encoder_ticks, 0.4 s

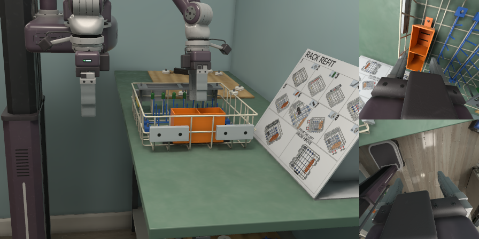R joints 90 15 39 104 1 22 -91, 62 -515 173, 0 0 -100, 0 -100 0, 94. L joints -57 63 15 49 10 42 -127, 358 -315 135, 1 -22 -98, -4 98 -22, 60. Torso joints 876. Base. Camera 70 -1498 459, 19 93 -31, 98 -18 4
3072,2221,2494,3230,2055,2295,1018,94,1403,2762,2222,2609,2161,2528,597,60,876,0,0,2048

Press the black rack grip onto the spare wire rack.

3072,2222,2494,3229,2055,2295,1017,94,1481,2551,2343,2842,2114,2417,751,30,876,0,0,2048
